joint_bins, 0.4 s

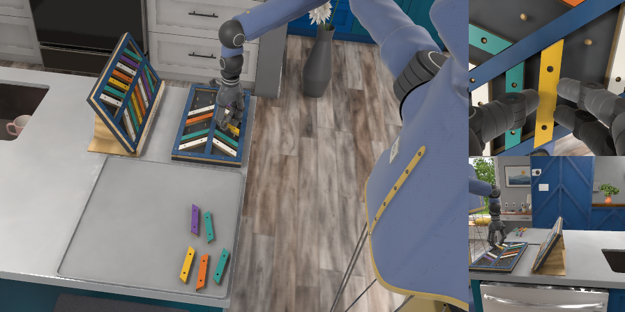R joints 108 74 -125 112 -72 -3 -111, 593 -558 983, -1 0 -100, -54 -84 1, 14, tips 0 -19 176, 15 18 178, -15 18 178. Torso joints 843. Base. Camera 483 885 2149, 4 -74 -67, -99 -11 6

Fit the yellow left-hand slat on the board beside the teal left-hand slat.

126 129 128 128 131 125 127 0 128 128 128 128 128 128 128 128 128 128 128 128 128
